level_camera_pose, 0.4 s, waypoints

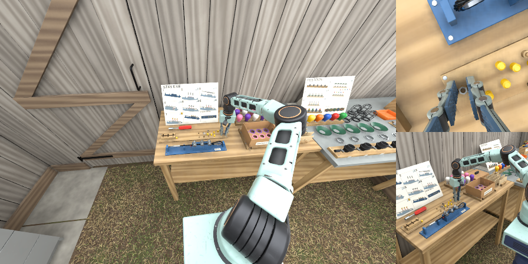R 186 696 652, 0 100 1, -100 0 6, 19. Base. Camera 725, 0 73 69, 100 0 0
R546674413500600501400500506019 B500500500

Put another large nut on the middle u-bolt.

R546674413500600501400500506000
